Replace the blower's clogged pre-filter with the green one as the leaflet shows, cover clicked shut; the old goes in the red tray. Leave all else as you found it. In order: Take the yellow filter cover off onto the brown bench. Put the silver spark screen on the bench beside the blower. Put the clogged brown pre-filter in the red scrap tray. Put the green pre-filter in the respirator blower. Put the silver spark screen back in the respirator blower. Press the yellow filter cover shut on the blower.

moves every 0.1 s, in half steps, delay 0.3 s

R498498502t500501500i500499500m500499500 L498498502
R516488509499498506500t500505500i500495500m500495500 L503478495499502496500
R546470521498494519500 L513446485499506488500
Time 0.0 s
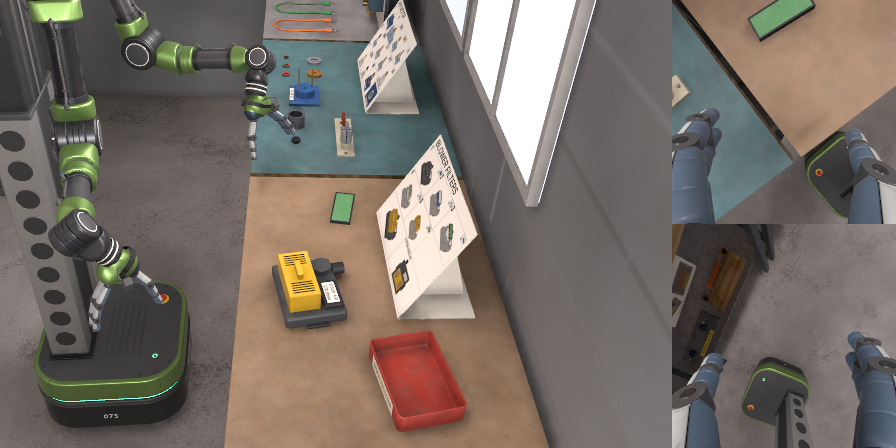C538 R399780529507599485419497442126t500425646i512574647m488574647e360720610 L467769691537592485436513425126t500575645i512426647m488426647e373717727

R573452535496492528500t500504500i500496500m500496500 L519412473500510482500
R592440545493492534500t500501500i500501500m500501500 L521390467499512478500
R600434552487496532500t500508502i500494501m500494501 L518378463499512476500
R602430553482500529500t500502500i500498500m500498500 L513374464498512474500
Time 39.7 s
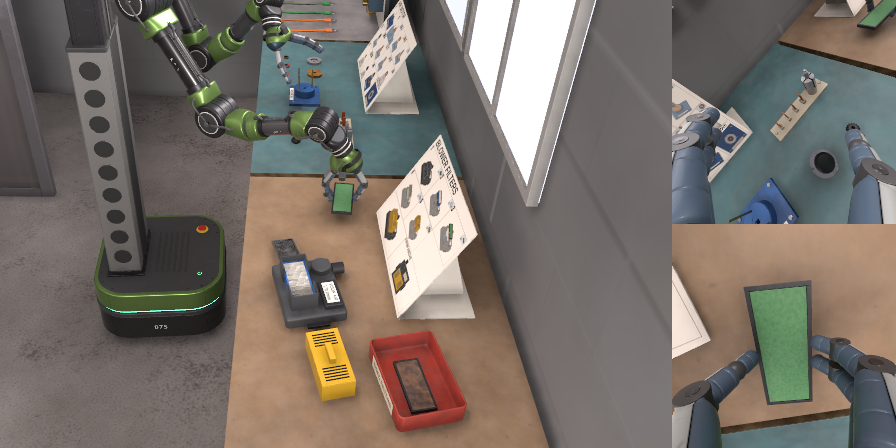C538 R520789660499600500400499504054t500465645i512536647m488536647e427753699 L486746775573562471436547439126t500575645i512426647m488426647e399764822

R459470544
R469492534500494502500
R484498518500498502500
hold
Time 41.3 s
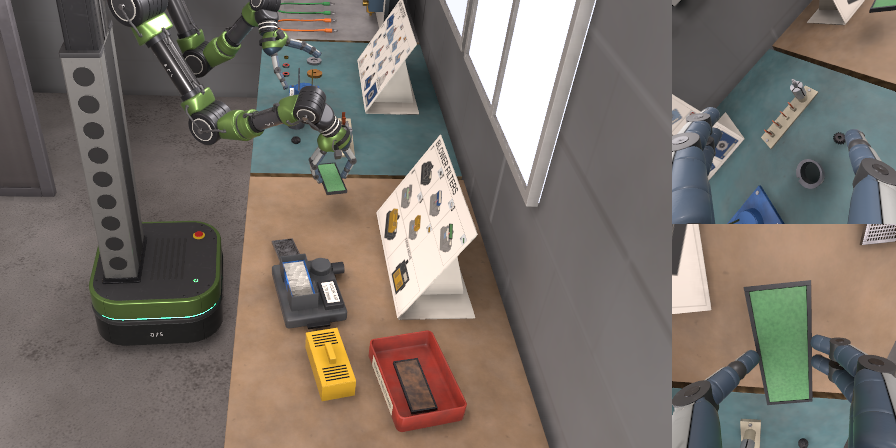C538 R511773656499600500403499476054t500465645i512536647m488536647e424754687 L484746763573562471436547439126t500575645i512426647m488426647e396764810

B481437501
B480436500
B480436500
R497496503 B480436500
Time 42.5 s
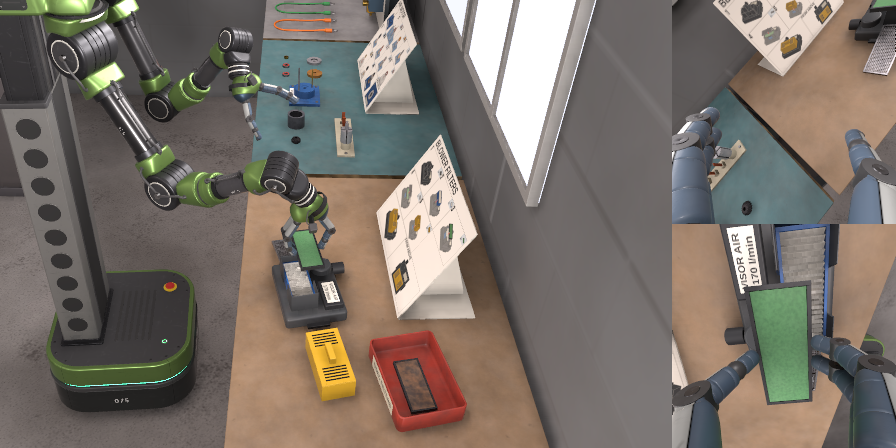C538 R496774580499600501403499476054t500465645i512536647m488536647e409754611 L470746686573562471436547439126t500575645i512426647m488426647e382764733

B497488500
hold
hold
hold
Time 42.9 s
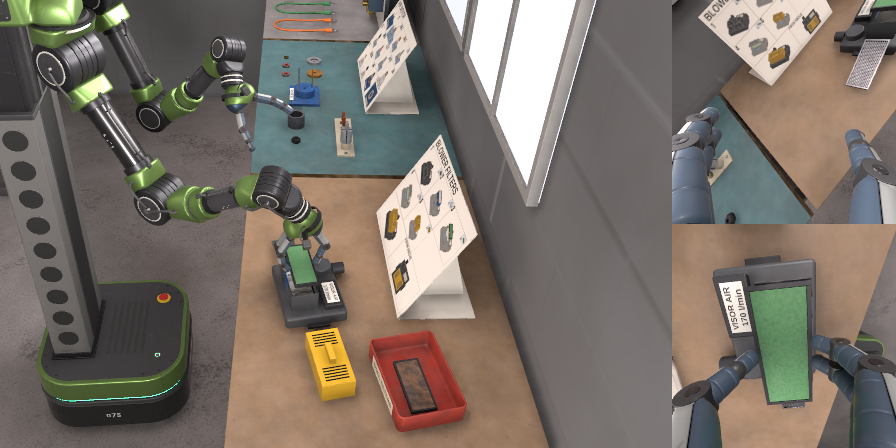C538 R494774566499600501403499476054t500465645i512536647m488536647e407754597 L467746673573562471436547439126t500575645i512426647m488426647e379764720

hold
hold
hold
hold
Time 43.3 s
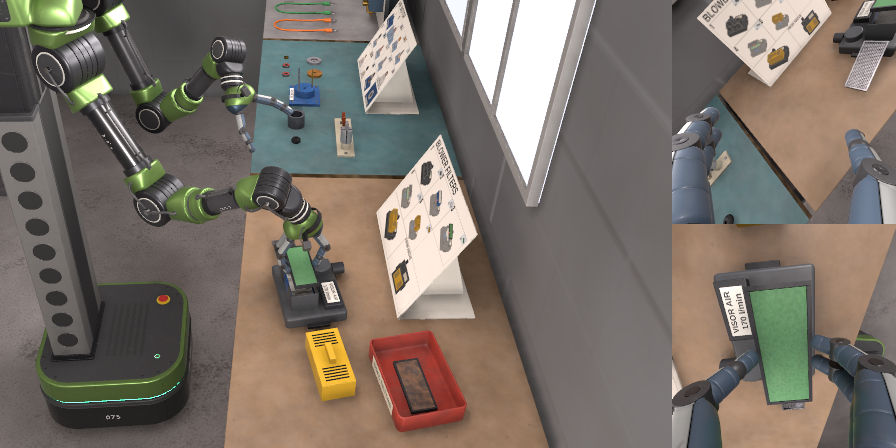C538 R494773566499600501403499476054t500465645i512536647m488536647e407754596 L467747673573562471436547439126t500575645i512426647m488426647e379764719

hold
hold
hold
hold
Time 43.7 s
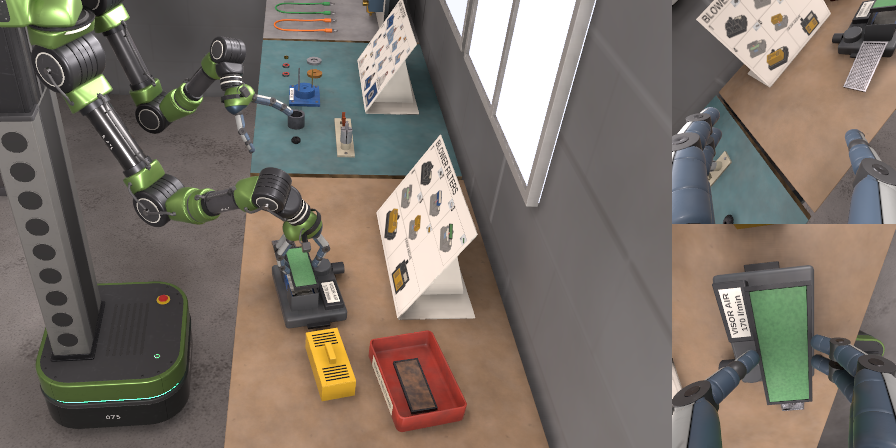C538 R494774565499600501403499476054t500465645i512536647m488536647e407754596 L467746672573562471436547439126t500575645i512426647m488426647e379764719

hold
hold
R497502503
R495508503
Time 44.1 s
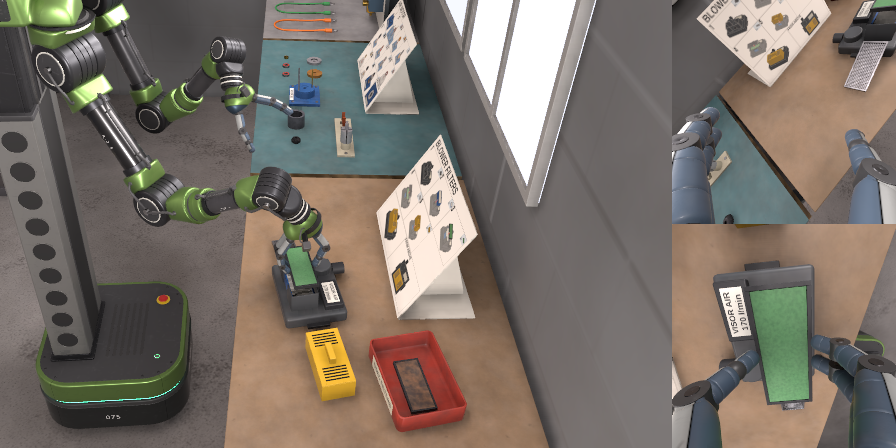C538 R494774566499600501403499476054t500465645i512536647m488536647e407754596 L467746672573562471436547439126t500575645i512426647m488426647e379764719

R495510505
R495510503
R495510503
R495510503
R497510503500498500500
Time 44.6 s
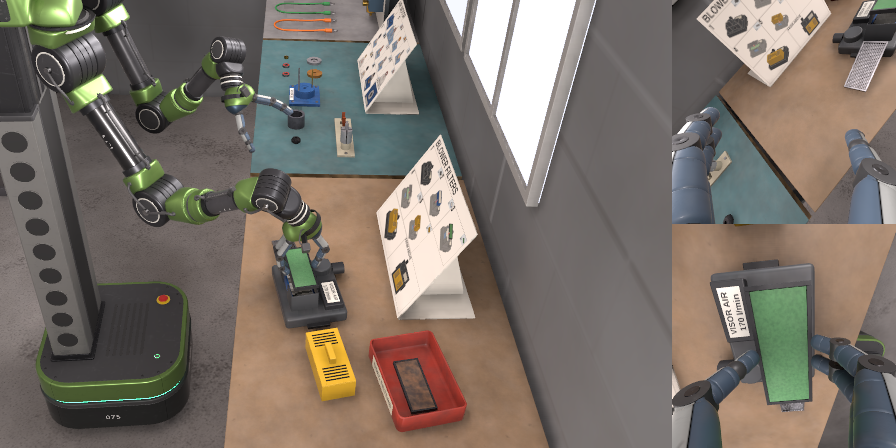C538 R493775566499600501403499476054t500465645i512536647m488536647e406754597 L467746672573562471436547439126t500575645i512426647m488426647e379764719

R497510503
R497510503
R497510503
R497510503
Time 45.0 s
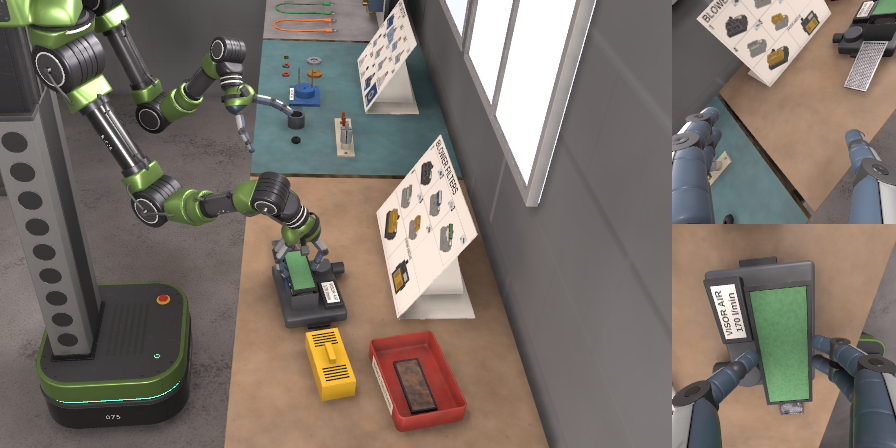C538 R493777566499600501403499476054t500465645i512536647m488536647e405755597 L467746672573562471436547439126t500575645i512426647m488426647e379764719

R497512503
R498512502
R498512502
R498510500
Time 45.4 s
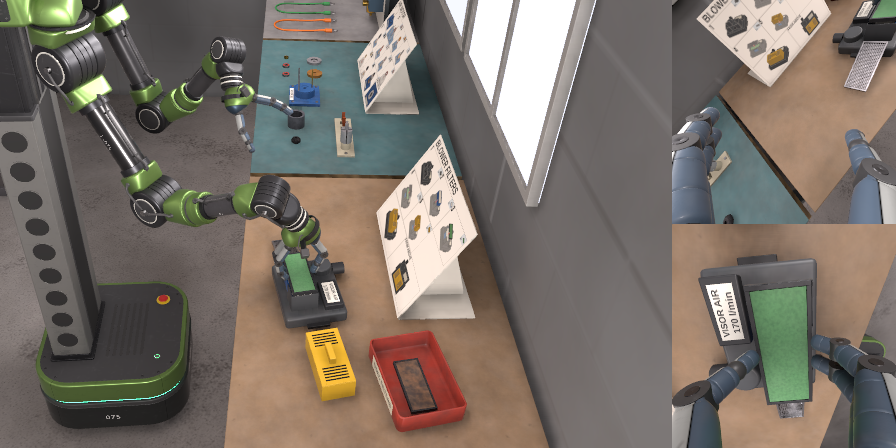C538 R493779566499600501403499475054t500465645i512536647m488536647e405755597 L467746672573562471436547439126t500575645i512426647m488426647e379764719

R498510500i500493499m500496499
R498512500
R498496500
R498494500
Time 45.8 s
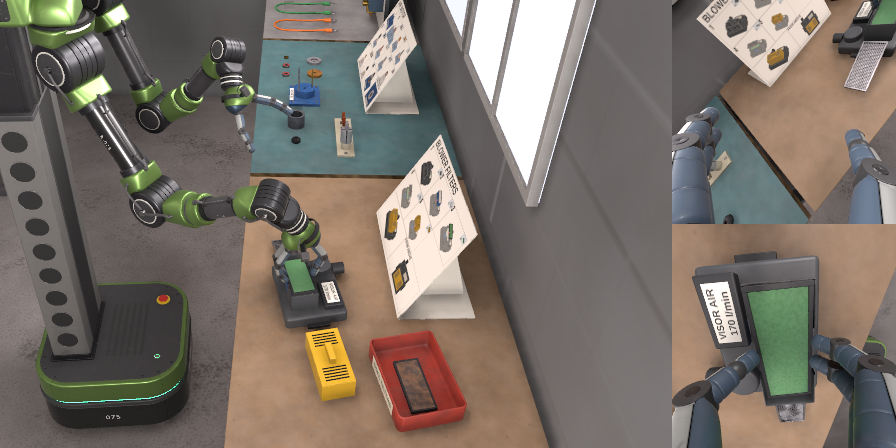C538 R493782566499600501403499475053t500465645i512536647m488534647e404756598 L467746672573562471436547439126t500575645i512426647m488426647e379764719

hold
hold
Rt500505500i500496500m500496500
Rt500505500m500496500
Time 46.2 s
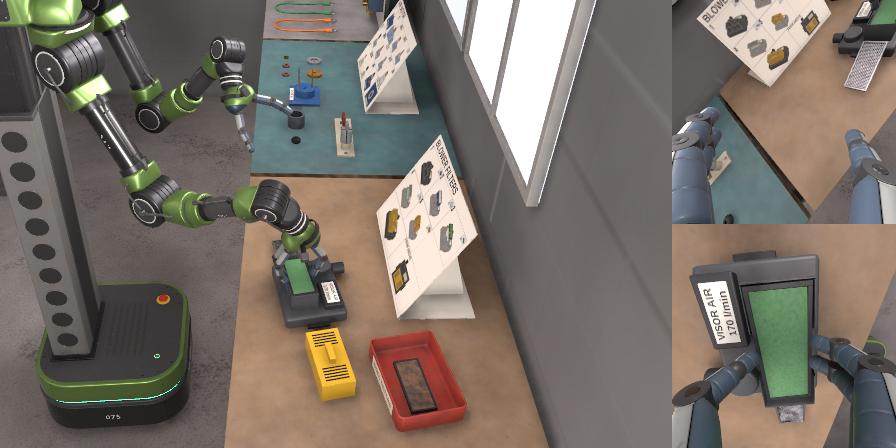C538 R493782566498600501403499475051t500466645i512535647m488534646e404756598 L467747672573562471436547439126t500575645i512426647m488426647e379764719

R497494503
R497474503498500500500t500497500i500503500m500502500
R496450509t500486502i500512501m500512501
R489442541491500498500t500478502i500519501m500519501
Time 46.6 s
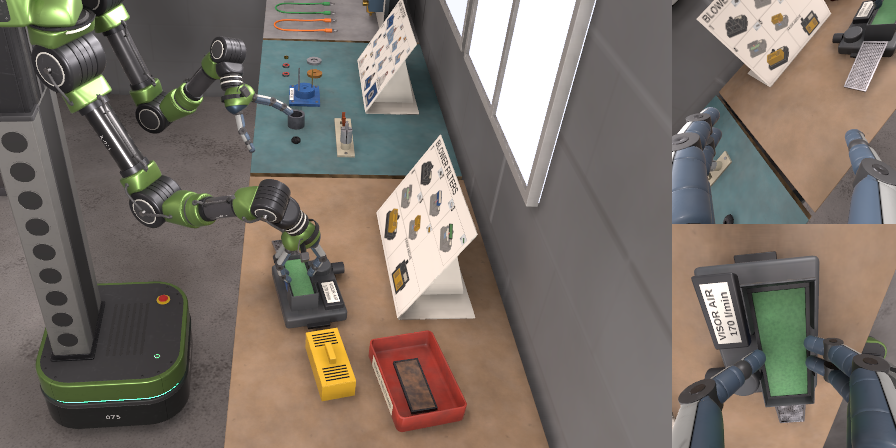C538 R493782566499600501403499475038t500473644i512528646m488529646e404756598 L467746672573562471436547439126t500575645i512426647m488426647e379764719

R477450581487502497500t500480501i500517501m500517501
R468470616481502496500i500511500m500511500
R466484631478500495500i500505499
R465498635478500495500
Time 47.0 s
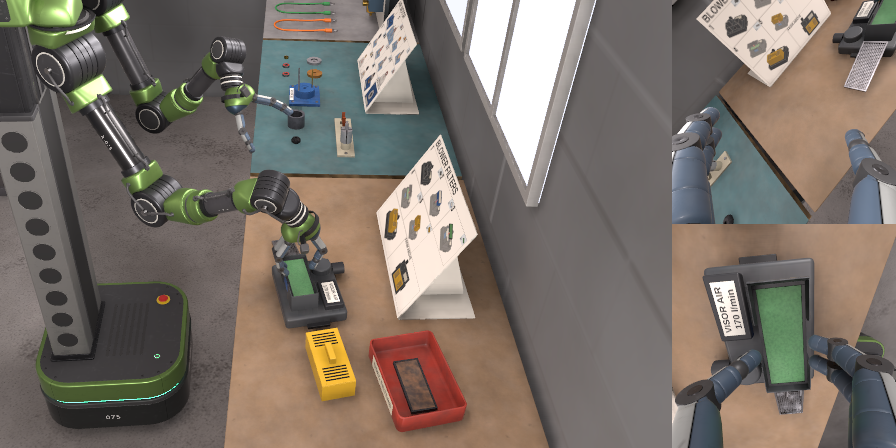C538 R492775568499600499403499475056t500463646i512537647m488537647e405756598 L467747672573562471436547439126t500575645i512426647m488426647e379764719

R464508631480500494500
R468532616481502496500
R474558594481500496500
R482574559485500497500
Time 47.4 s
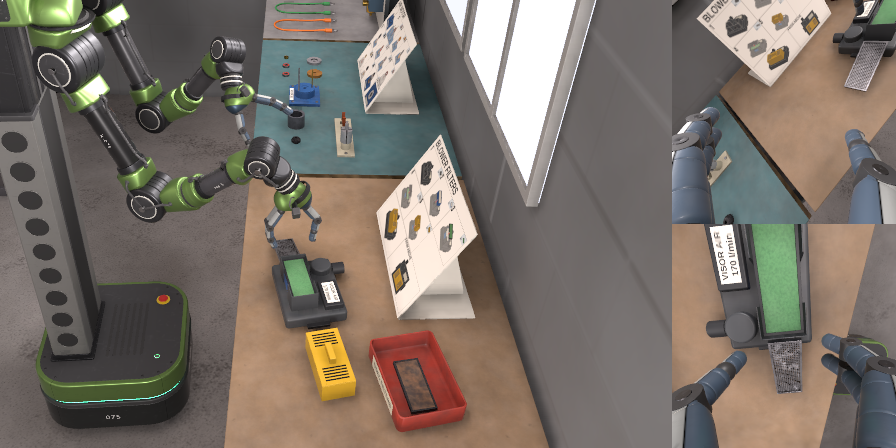C538 R487772589502599486403499476079t500451646i512547647m488548647e397762611 L467746673573562471436547439126t500575645i512426647m488426647e379764719

R490574529489500496500
R496552509
hold
hold
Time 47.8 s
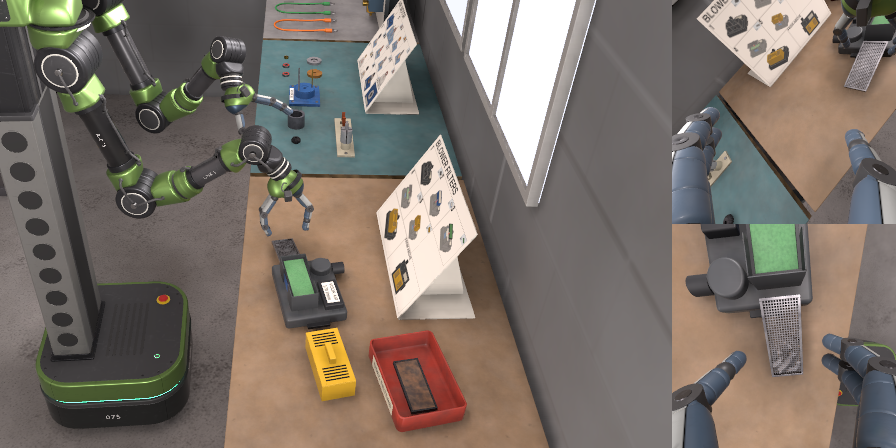C538 R482780607505597475403498476080t500451646i512548646m488548647e386766619 L467746672573562471436547439126t500575645i512426647m488426647e379764719

hold
hold
R499518494t500504500i500495500m500495500
R499538488
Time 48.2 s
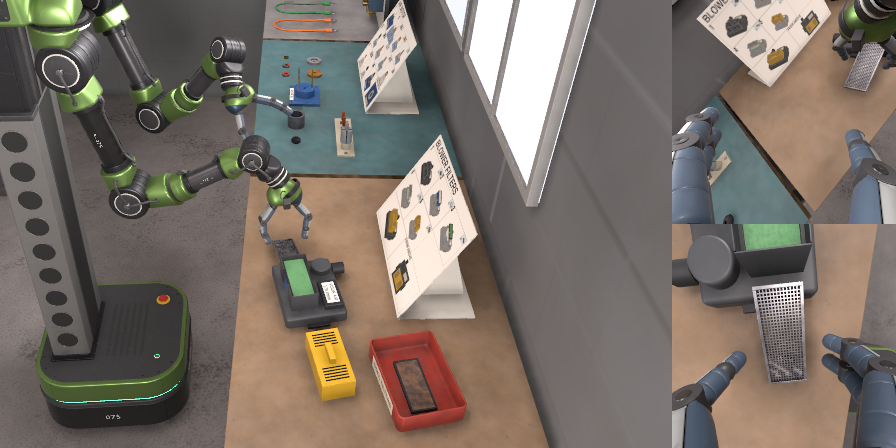C538 R482787608505596473403499477080t500451646i512548646m488548647e383768620 L467746672573562471436547439126t500575645i512426647m488426647e379764719

R500550484498498500500t500504500i500495500
R503544485t500504500i500495500m500495500
R502528491t500505500i500495500m500495500
Ri500495500m500495500
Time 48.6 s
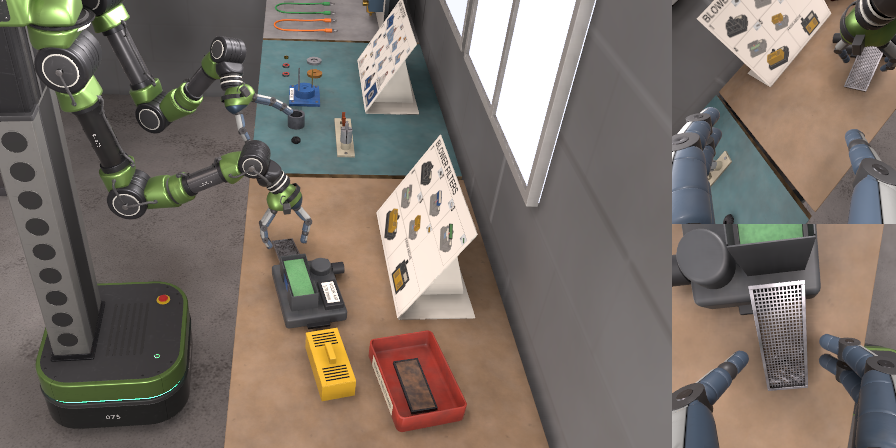C538 R482791606505596473403499477073t500454646i512544646m488544647e382768620 L467746672573562471436547439126t500575645i512426647m488426647e379764719

Rt500505500i500495500m500495500
Rt500505500i500495500m500495500
Rt500505500i500495500m500495500
Rt500505500i500495500m500495500
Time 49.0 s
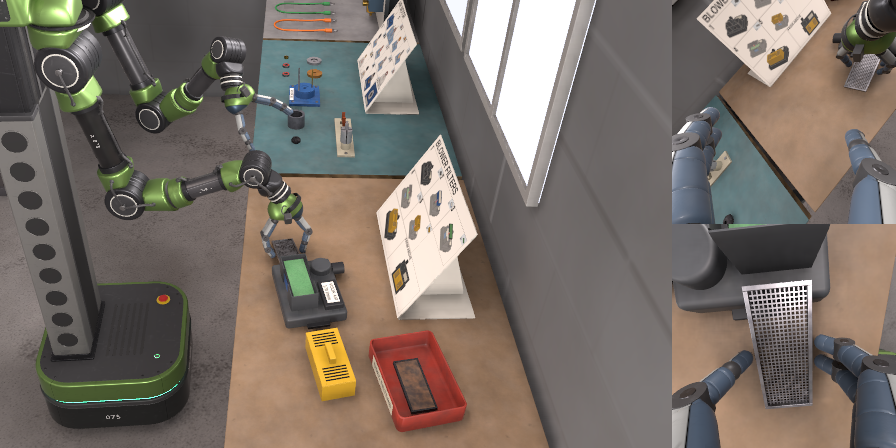C538 R483796605505596472403498476063t500459646i512539646m488539647e380768620 L467746672573562471436547439126t500575645i512426647m488426647e379764719

Rt500501500i500495500m500495500
Rt500503499i500498500m500498499
Rt500509498i500495499m500495499
Rt500515497i500492498m500491498
Ri500490498m500490498
R496496501t500514497i500489498m500489498
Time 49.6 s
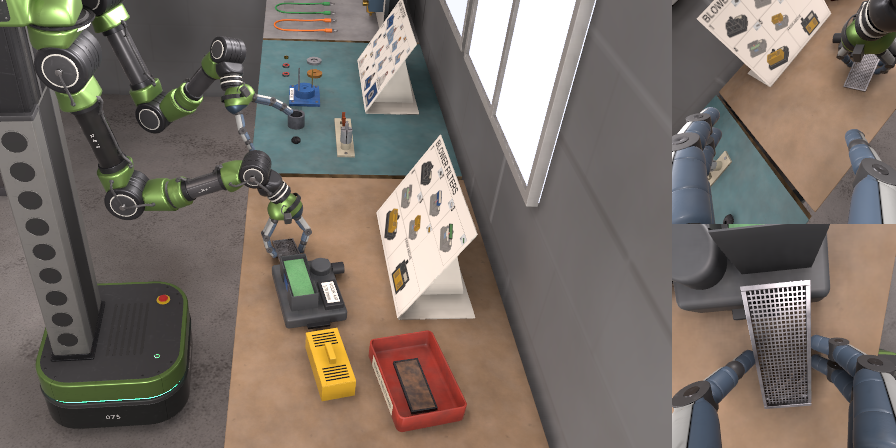C538 R483796605506596472403499476055t500462646i512534647m488534647e380768620 L467746672573562471436547439126t500575645i512426647m488426647e379764719

R497486503
R497470505
R498444509502500500500t500513498
R498420509506500501500
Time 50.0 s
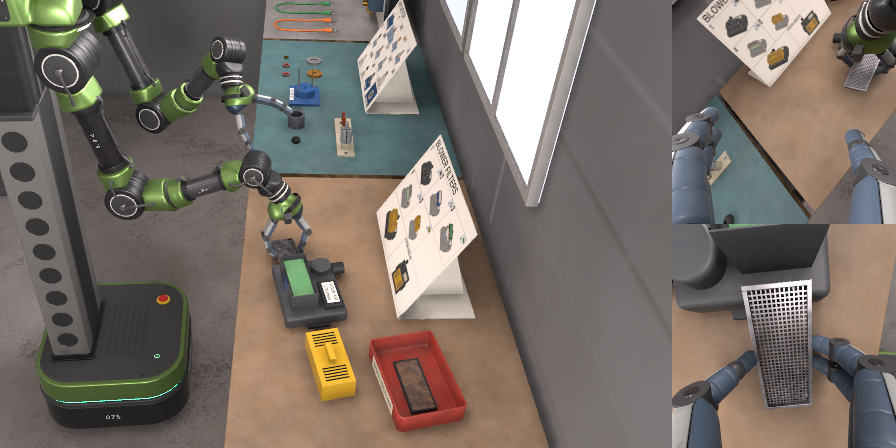C538 R483796605506596472403499476053t500464645i512535646m488534646e380768620 L467746672573562471436547439126t500575645i512426647m488426647e379764719

R501398496511500504500
R504392472515500505500
R514412435520500506500
R521442401520500506500
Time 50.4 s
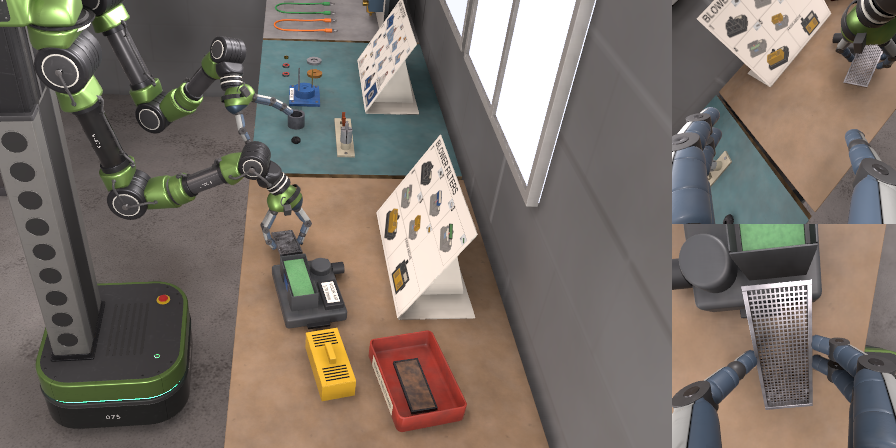C538 R483788606506596473403499476053t500465645i512535646m488534646e383768620 L467746672573562471436547439126t500575645i512426647m488426647e379764719

R528470377520500508500
R528488369520500506500
R529502371520500506500
R525514382517500504500
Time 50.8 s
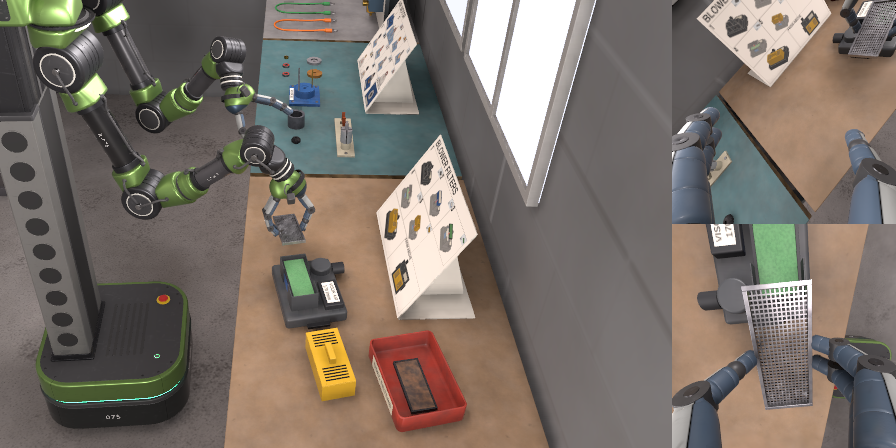C538 R485773597503599484403499476053t500465645i512535646m488534646e394763614 L467746673573562471436547439126t500575645i512426647m488426647e379764719

R519528410
R512536442506500501500
R504528472
hold
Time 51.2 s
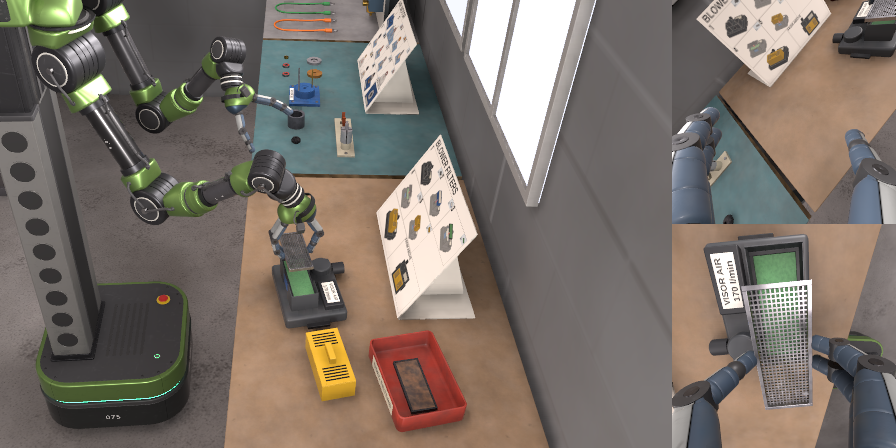C538 R490773574498600496403498475053t500465645i512535646m488534646e404757601 L467746672573562471436547439126t500575645i512426647m488426647e379764719

hold
hold
R498498502
R498502502
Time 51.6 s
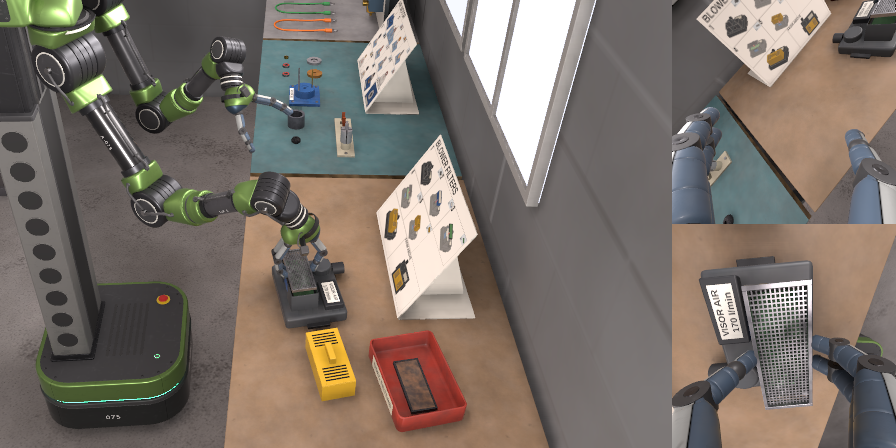C538 R492778566498600499403498475053t500465645i512535646m488534646e405755598 L467746672573562471436547439126t500575645i512426647m488426647e379764719

R499506504498500500500
R499510504
R499510504
R499510504
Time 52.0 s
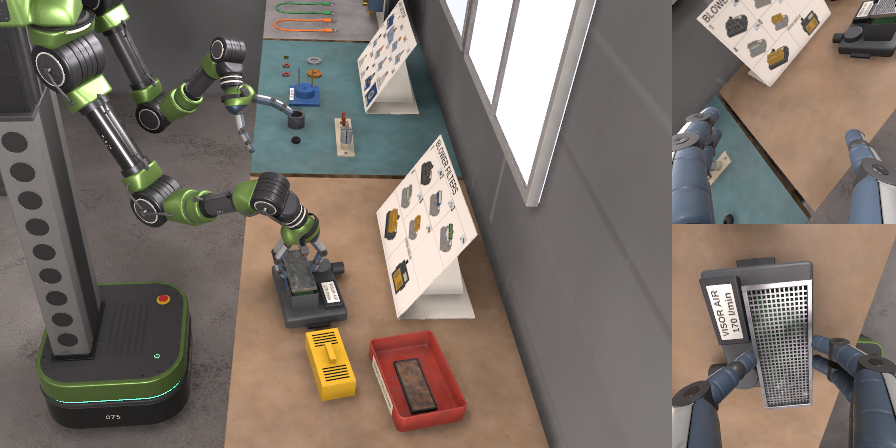C538 R492778566498600499403498475053t500465645i512535646m488534646e405755598 L467746672573562471436547439126t500575645i512426647m488426647e379764719

R498510502
R498510502
R498510500
R498510502
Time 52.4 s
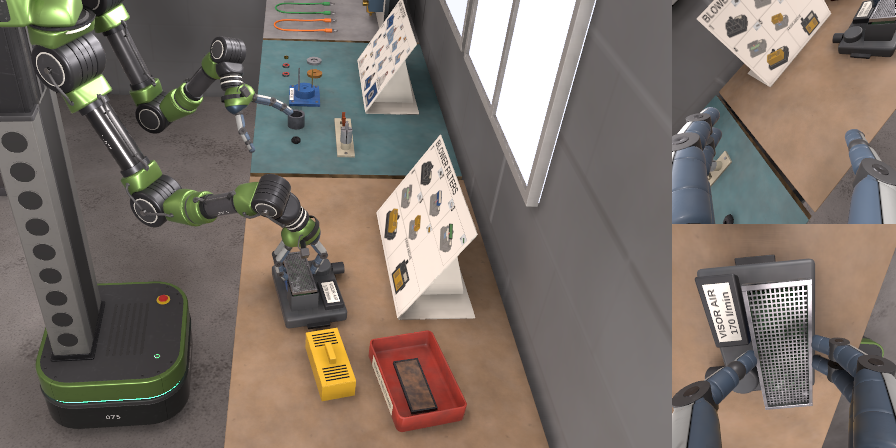C538 R492780566498600498403497475053t500465645i512535646m488534646e404756598 L467746672573562471436547439126t500575645i512426647m488426647e379764719

R498510502
R498508502
R498508500
hold
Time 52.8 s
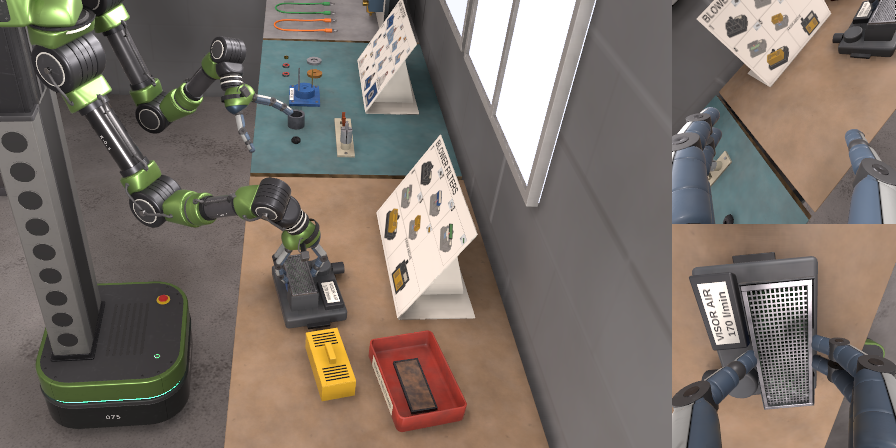C538 R493783567498600498403497475053t500465645i512535646m488534646e404756599 L467746672573562471436547439126t500575645i512426647m488426647e379764719

R498498500
hold
hold
hold
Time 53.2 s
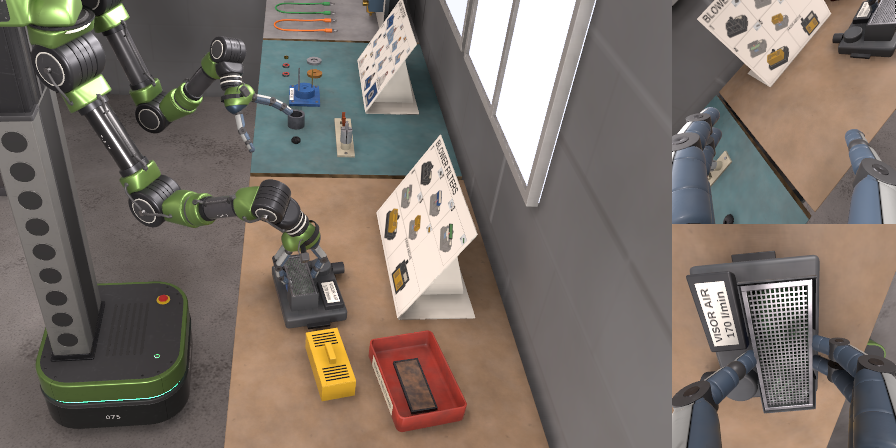C538 R493783567498600498403498475053t500465645i512534646m488534646e403756599 L467746672573562471436547439126t500575645i512426647m488426647e379764719

hold
hold
Rt500510499i500491499m500491499
R497500503t500503500i500497500m500497500
Rt500499500i500501500m500501500
